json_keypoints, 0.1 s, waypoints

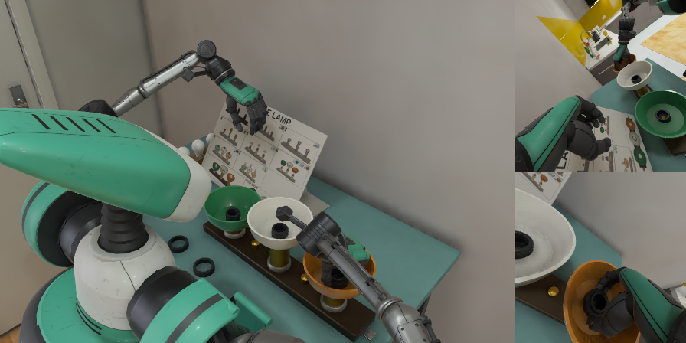R 419 -177 117, -1 1 -100, 100 -3 -1, 48, tips 16 15 124, 24 77 125, 7 77 126, -10 42 56, -22 42 51. L 539 227 273, 3 -15 -99, -17 97 -15, 27, tips 15 -25 125, 21 -68 125, 4 -67 125, -13 -68 122, -27 -71 109. Base. Camera -137 -504 823, 57 59 -57, 71 -71 -1
{"right": {"points": [419.6, -177.9, 237.4, 384.8, -176.2, 117.7, 452.3, -178.2, 117.1], "thumb": [15.7, 14.9, 124.3], "index": [24.5, 77.4, 125.1], "middle": [6.6, 77.5, 125.5], "ring": [-9.6, 42.0, 55.7], "little": [-21.8, 42.0, 50.7]}, "left": {"points": [535.0, 244.8, 392.1, 534.7, 250.4, 269.9, 542.7, 204.4, 276.9], "thumb": [15.2, -25.4, 124.5], "index": [20.8, -67.9, 125.4], "middle": [4.0, -67.4, 125.2], "ring": [-12.6, -68.3, 121.8], "little": [-27.3, -70.7, 109.1]}, "base": [0.0, 0.0, 0.000]}

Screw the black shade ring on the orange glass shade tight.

{"right": {"points": [419.6, -178.5, 237.5, 398.6, -160.5, 117.7, 439.6, -195.1, 117.4], "thumb": [17.1, 35.5, 120.2], "index": [22.9, 66.7, 123.4], "middle": [6.1, 65.7, 122.1], "ring": [-9.6, 41.9, 56.3], "little": [-21.3, 41.6, 51.5]}, "left": {"points": [535.4, 245.2, 391.6, 535.1, 250.3, 269.5, 542.9, 205.3, 276.3], "thumb": [15.3, -25.3, 124.4], "index": [20.8, -68.6, 125.4], "middle": [3.5, -67.5, 125.4], "ring": [-12.6, -68.9, 121.6], "little": [-27.3, -71.4, 109.1]}, "base": [-0.1, 0.0, 0.000]}
